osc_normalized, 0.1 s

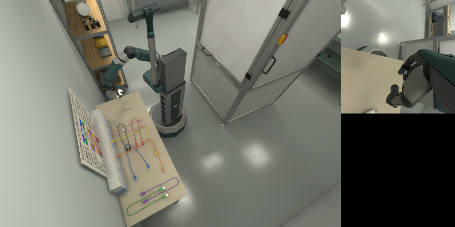R 119 452 80, -50 -11 -86, 49 -85 -18, 17, tips 17 24 107, 17 69 108, 6 43 74. Base. Camera -930 722 1283, 41 -35 -84, -64 -77 1

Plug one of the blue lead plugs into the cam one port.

[-0.141, 0.028, -0.055, -0.102, 0.027, 0.097, 0.65, 0.000, 0.000, 0.000, 0.000, 0.000, 0.000, 0.000, 0.000, 0.000, 0.000, 0.000, 0.000]
